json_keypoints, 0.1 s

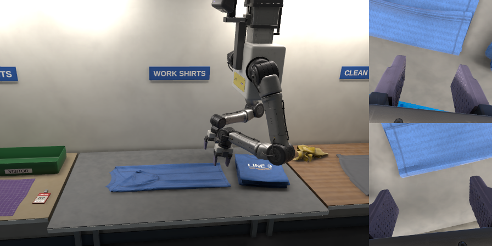R 188 -99 143, 13 0 -99, 99 1 13, 91. L 187 106 143, 12 0 -99, -99 0 -12, 59. Base. Camera 586 1593 944, -12 -93 -35, -99 12 2
{"right": {"points": [172.9, -99.1, 261.7, 133.5, -99.3, 135.6, 243.2, -98.4, 149.9]}, "left": {"points": [172.0, 106.0, 262.1, 147.2, 106.1, 138.1, 226.0, 106.2, 147.8]}, "base": [0.0, 0.0, 0.000]}

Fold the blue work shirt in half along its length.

{"right": {"points": [159.3, -98.8, 235.7, 128.8, -98.9, 110.7, 220.6, -98.1, 122.6]}, "left": {"points": [157.6, 107.2, 235.1, 134.3, 107.3, 111.4, 210.1, 107.4, 120.6]}, "base": [0.0, 0.0, -0.001]}
